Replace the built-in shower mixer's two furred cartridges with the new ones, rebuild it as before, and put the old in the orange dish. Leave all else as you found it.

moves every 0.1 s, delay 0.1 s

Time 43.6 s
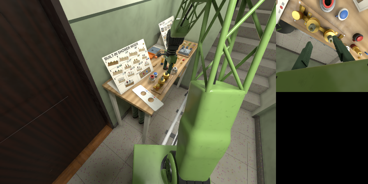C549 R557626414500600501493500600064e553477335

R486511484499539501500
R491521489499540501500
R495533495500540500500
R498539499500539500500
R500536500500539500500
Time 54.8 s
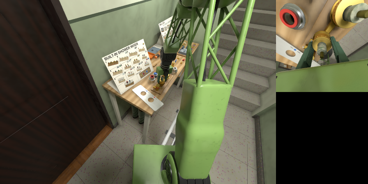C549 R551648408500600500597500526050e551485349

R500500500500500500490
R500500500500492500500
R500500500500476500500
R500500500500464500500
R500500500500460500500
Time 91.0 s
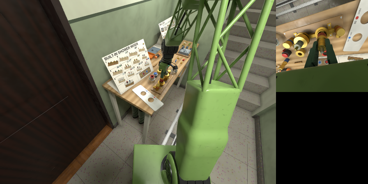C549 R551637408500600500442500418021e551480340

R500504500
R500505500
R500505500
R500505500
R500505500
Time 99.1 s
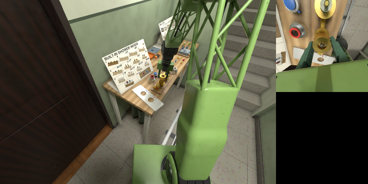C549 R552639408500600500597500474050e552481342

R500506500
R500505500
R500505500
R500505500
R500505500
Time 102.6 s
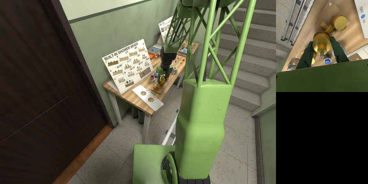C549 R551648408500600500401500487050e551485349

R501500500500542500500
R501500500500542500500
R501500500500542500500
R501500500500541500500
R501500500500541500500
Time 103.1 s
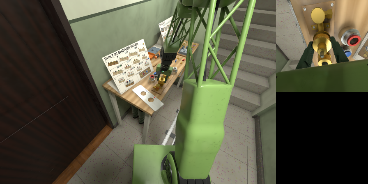C549 R551648408500600500419500559050e551485349

R501500500500542500500
R501500500500542500500
R501500500500542500500
R501500500500542500500
R501500500500542500500
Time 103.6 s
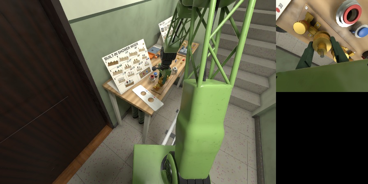C549 R551648408500600500482500598050e551485349

R501500500500542500500
R501500500500542500500
R501500500500542500500
R501500500500542500500
R501500500500542500500
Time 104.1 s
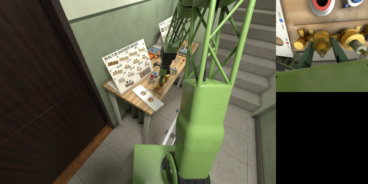C549 R551648408500600500555500583050e551485349

R501500500500542500500
R501500500500541500500
R501500500500536500500
R501500500500522500500
hold
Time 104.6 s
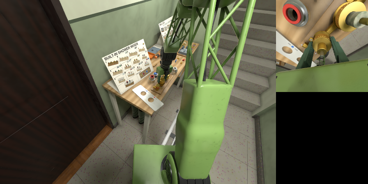C549 R551648408500600500596500529050e551485349

hold
R500500500
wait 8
R500500500500500500510
R500500500500500500508
hold
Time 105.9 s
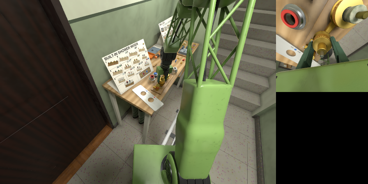C549 R551648408500600500597500526057e551485349

hold
R500500500500494500500
R500500500500478500500
R501500500500465500500
R501500500500460500500
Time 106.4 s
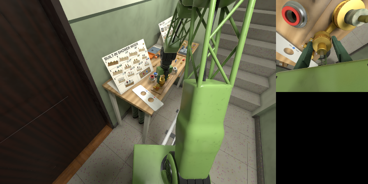C549 R551648408500600500589500546058e551485349

R500500500500459500500
R500500500500459500500
R500500500500459500500
R500500499500459500500
R500500499500459500500
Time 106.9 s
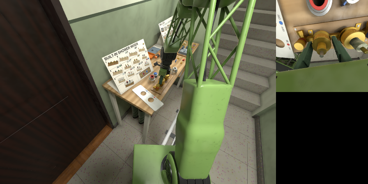C549 R552648408500600500533500594058e551485349

R500500500500459500500
R500500501500459500500
R500500500500459500500
R500500500500459500500
R500500500500459500500
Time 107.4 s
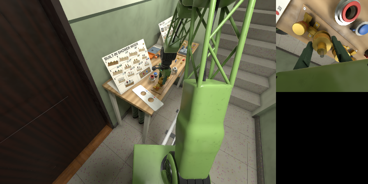C549 R552648408500600500459500591058e551485349

R500501500500459500500
R500500500500459500500
R500500500500459500500
R500500500500459500500
R500500500500459500500
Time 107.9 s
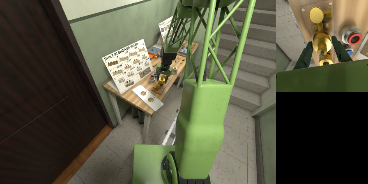C549 R552648408500600500407500537058e552485349

R500500500500459500500
R500500500500459500500
R500500500500459500500
R500500500500459500500
R500500500500459500500
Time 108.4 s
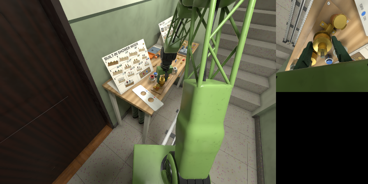C549 R552648408500600500407500463058e552485349

R500500500500459500500
R500500500500459500500
R500500500500459500500
R500500500500459500500
R500500500500460500500
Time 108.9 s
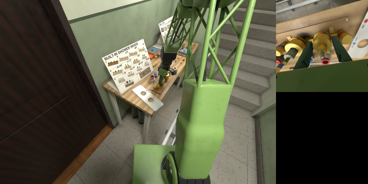C549 R552648408500600500459500409058e552485349

R500500500500460500500
R500500500500459500500
R500500500500459500500
R500500500500459500500
R500500500501459500500
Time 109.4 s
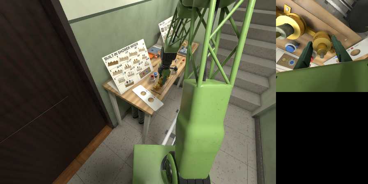C549 R552648408500600500532500405058e552485349

R500500500501459500500
R500500500500459500500
R500500500500459500500
R500500500500459500500
R500500500500468500500
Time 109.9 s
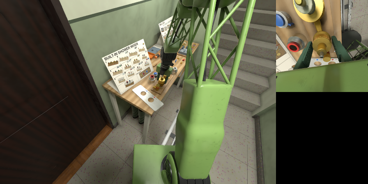C549 R552648408500600500589500454058e552485349

R500500500500484500500
hold
hold
hold
R500500500500500500460
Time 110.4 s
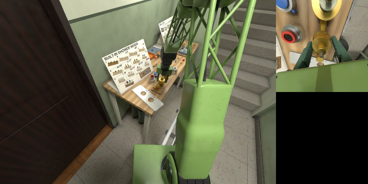C549 R552648408500600500597500474058e552485349

R500500500500500500460
R500500500500500500460
R500500500500500500460
R500500500500500500490
R501500500500500500490
R501500500500510500490
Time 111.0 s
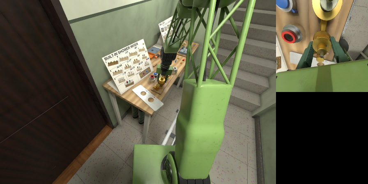C549 R551648408500600500597500474049e551485349

R500500500500526500500
R500501500500537500500
R500501500500541500500
R501501500500541500500
R500501500500541500500
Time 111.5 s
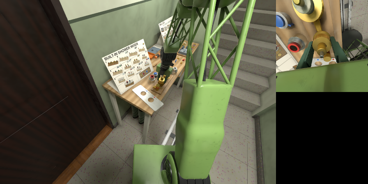C549 R551648408500600500569500428049e551485349

R500501500500541500500
R500501500500541500500
R500501500500541500500
R500501500500541500500
R500500500500541500500
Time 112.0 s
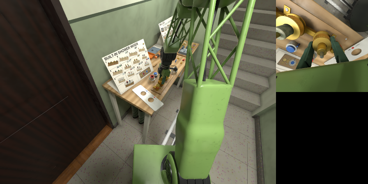C549 R551648408500600500500500400049e551485349

R500500500500542500500
R500500500500542500500
R500500500500541500500
R500500500500541500500
R500500500500541500500
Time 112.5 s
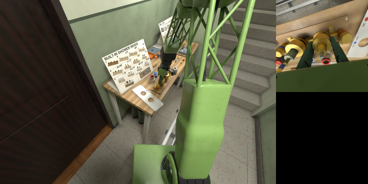C549 R551648408500600500431500428049e551485349

R500500500500541500500
R500500500500541500500
R500500500500541500500
R500500500500541500500
R500500500500541500500
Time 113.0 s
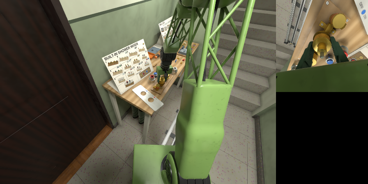C549 R551648408500600500400500495049e551485349

R500500500500541500500
R500500500500541500500
R500500500500541500500
R500500500500541500500
R500500500500541500500
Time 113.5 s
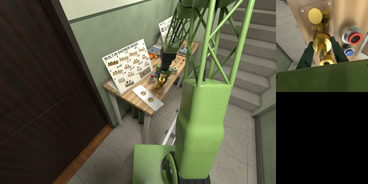C549 R551648408500600500424500565049e551485349

R500500500500541500500
R500500500500541500500
R500500500500541500500
R500500500500541500500
R500500500500541500500
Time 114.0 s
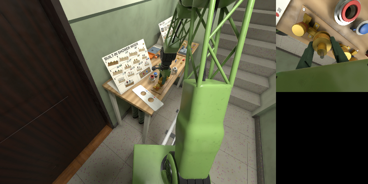C549 R551648408500600500490500600049e551485350

R500500500500541500500
R500500500500541500500
R500500500500541500500
R500500500500541500500
R500500500500541500500
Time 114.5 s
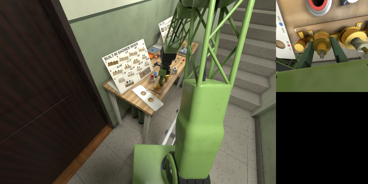C549 R551648408500600500562500579049e551485350

R500500500500541500500
R500500500500541500500
R500500500500529500500
R500500500500513500500
hold
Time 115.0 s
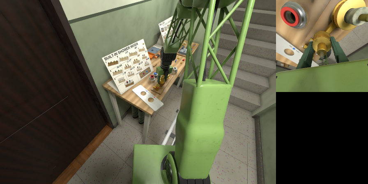C549 R551648408500600500596500527049e551485350

hold
R500500500500500500510
R500500500500500500509
hold
hold
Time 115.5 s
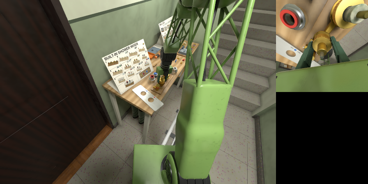C549 R551648408500600500597500526058e551485350

R500500500500499500500
R500500500500488500500
R500500500500472500500
R500500500500462500500
R500500500500459500500
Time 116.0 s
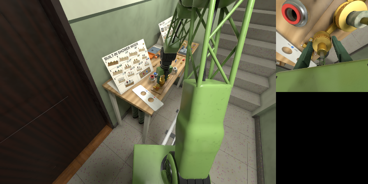C549 R551648408500600500586500550058e551485350

R500500500500459500500
R500500500500459500500
R500500500500459500500
R500500500500459500500
R500500500500459500500
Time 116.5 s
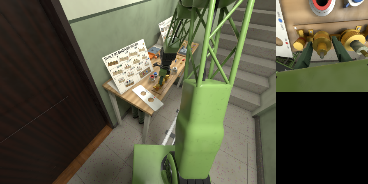C549 R551648408500600500528500596058e551485350

R500500500500459500500
R500500500500459500500
R500500500500459500500
R500500500500459500500
R501500500500459500500
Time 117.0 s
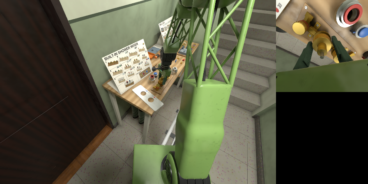C549 R551648408500600500453500589058e551485350

R501500500500459500500
R500500500500459500500
R499500500500459500500
R500500500500459500500
R500500500500459500500
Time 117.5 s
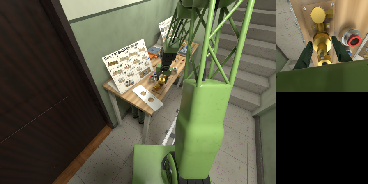C549 R551648408500600500405500532058e551485350

R500500500500459500500
R500500500500459500500
R500500500500459500500
R500500500500459500500
R500500500500459500500
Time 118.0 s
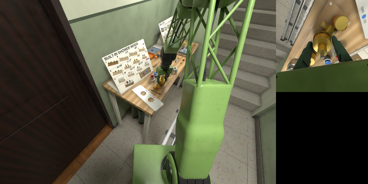C549 R551648408500600500409500457058e551485350

R500500500500459500500
R500500500500459500500
R500500500500459500500
R500500500500459500500
R500500500500459500500
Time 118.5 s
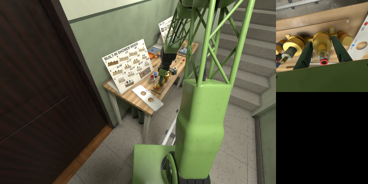C549 R551648408500600500464500407058e552485350

R500500500500459500500
R500500500500459500500
R500500500500459500500
R500500500500459500500
R500500500500459500500
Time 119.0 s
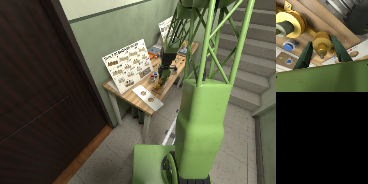C549 R551648408500600500531500405058e551485350

R500500500500459500500
R500500500501459500500
R500500500501459500500
R500500499500461500500
R500500500500475500500
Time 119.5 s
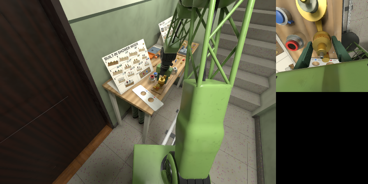C549 R551648408500600500588500453058e551485350

R500500500500490500500
hold
hold
R500500500500501500460
R500500500500501500460
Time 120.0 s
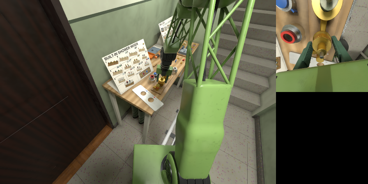C549 R551648408500600500597500474058e551485350

R500500500500500500460
R500500500500500500460
R500500500500502500490
R500500500500515500490
R500500500500531500490
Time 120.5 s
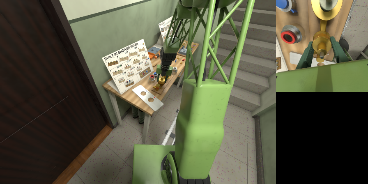C549 R551648408500600500596500471050e551485350

R501500500500540500500
R501500500500541500500
R500500500500541500500
R500500500500541500500
R501500500500541500500
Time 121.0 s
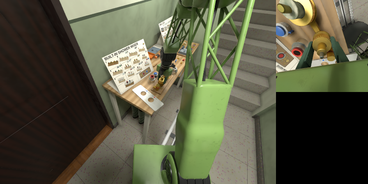C549 R551648408500600500552500415050e551485350

R501500500500541500500
R501500500500541500500
R501500500500541500500
R501500500500541500500
R501500500500541500500
